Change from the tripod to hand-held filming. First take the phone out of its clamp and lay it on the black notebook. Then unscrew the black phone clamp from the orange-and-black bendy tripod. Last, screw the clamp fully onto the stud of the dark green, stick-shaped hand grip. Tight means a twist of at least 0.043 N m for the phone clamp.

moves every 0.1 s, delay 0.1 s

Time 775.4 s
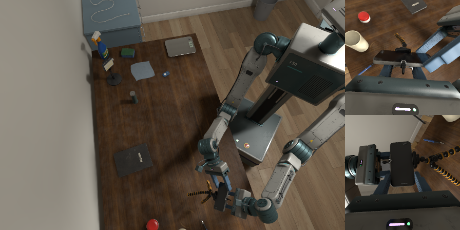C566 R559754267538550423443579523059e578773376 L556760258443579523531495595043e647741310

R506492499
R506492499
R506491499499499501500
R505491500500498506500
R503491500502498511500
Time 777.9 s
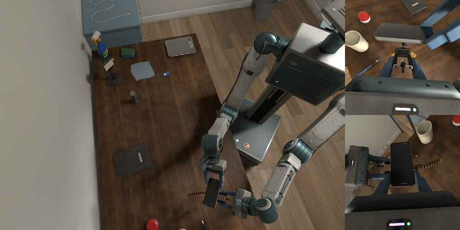C566 R547749271514572432416545530059e576766369 L556760258442579523531495595043e647742310

hold
hold
hold
R501499501
hold
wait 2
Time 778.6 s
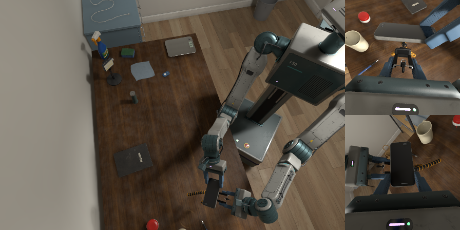C566 R547749271514572432416545530059e576766369 L556760258442578523531495595043e647742310

R484495508500501501500
R466493514501502502500
R451501521501503504500
R447513524502504505500
R447523526503506507500
R447527527503506507500
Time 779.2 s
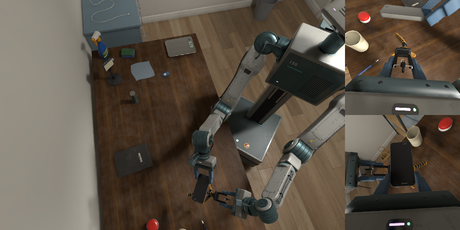C566 R530751278508573433415541534059e564765377 L556760258442579523531495595043e647742310

R448529527503506507500
R447529527503506507500
R447529526503506507500
R447530527503506507500
R447529527503506507500
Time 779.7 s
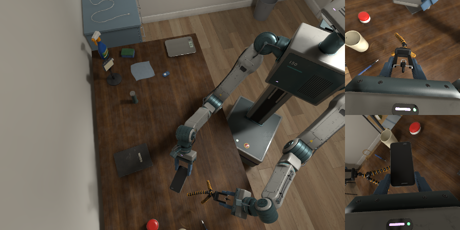C566 R509763288496577436415531542059e556767387 L556760258442579523531495595043e647742310

R447529527504506508500 L502498501501499500500
R447528526504506508500 L502498502504494499500
R448529526504506508500 L502498503508488497500
R448528527503506507500 L502498503511485496500
R448529527503506507500 L502497504512483496500
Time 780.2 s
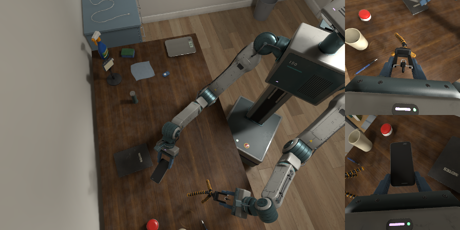C566 R485777299483579441416520551059e548766397 L556760258442578523525491596043e647742310

R447528527503507507500 L502498504513483496500
R447528527503507508500 L502498504513483496500
R448527527503506508500 L503498503513484496500
R449528527503506507500 L503498503512484496500
R453528525503505506500 L502498503508489497500
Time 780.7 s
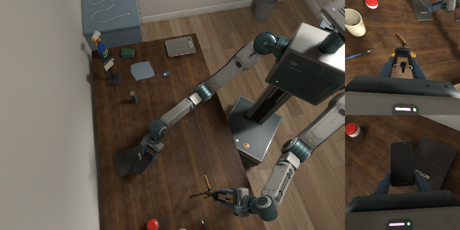C566 R459792312468579448420507560059e541762403 L556759259442578523497470595043e647744311

R458527522503505506500 L502498502
R471525515502504505500
R484523509
R495515503
hold
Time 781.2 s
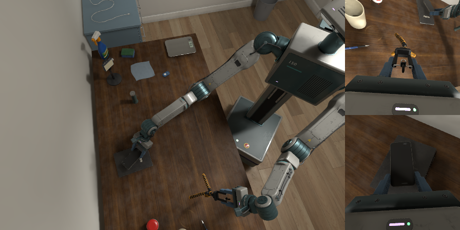C566 R444804319461579453424500565059e538758401 L556759260442578522489465593043e647744312

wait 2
R502497501
hold
R501498501500500501500
R501500500
R501502500499500501500
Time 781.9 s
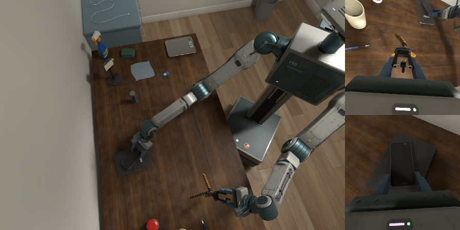C566 R443806319460579453424500565059e538758401 L556759260442578523489465593043e647744312

R502503500499500502500
R502504501498500502500
R502504501
R501504501
R501503501499500501500
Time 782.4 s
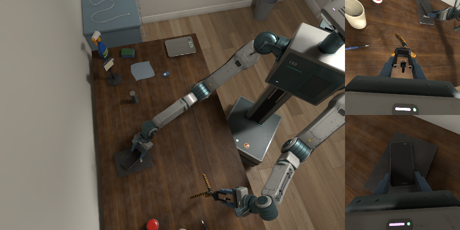C566 R443809319459577452424500565059e539758401 L556759260442578522489465593043e647744312

R502503500
R502503500499500502500
R502504500
R501504501
R501503501
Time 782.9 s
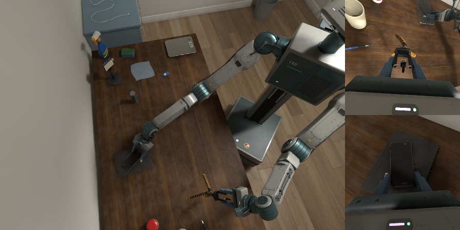C566 R443811319458576451424499565059e539759401 L556759260442578523489465593043e647744312

R502497501
hold
hold
hold
hold
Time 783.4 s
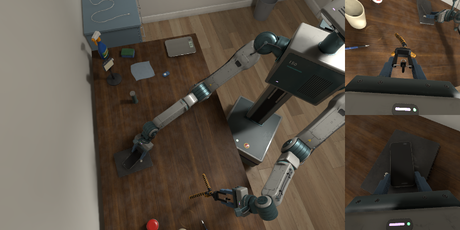C566 R443812319458576451424499565059e539759401 L556760260442578523489465593043e647744312

hold
hold
R501498501500500500516
hold
hold
hold
